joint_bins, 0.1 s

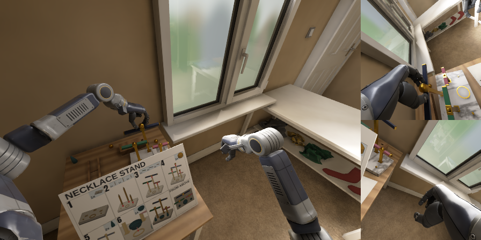R joints 41 40 -52 108 32 -91 10, 504 -165 929, 0 0 -100, 95 30 0, 11, tips 15 29 124, 15 65 125, 6 43 74, -10 40 66, -22 39 60. L joints 48 87 -82 68 100 -63 -27, 611 239 987, -1 1 -100, -72 69 1, 25, tips 14 -26 124, 24 -67 125, 6 -65 125, -11 -43 56, -22 -42 51. Torso joints 562. Base. Head 4 39. Camera 119 7 1434, 77 6 -64, 7 -100 0

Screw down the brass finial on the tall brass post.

128 128 128 128 128 128 128 28 128 128 128 128 128 128 128 128 128 128 128 128 128 128 128 129 135 120 140 108 134 177 67 128 128 128 128 128 128 128 128 128 128 128 128 128 128 128 128 128 128 128 128 128
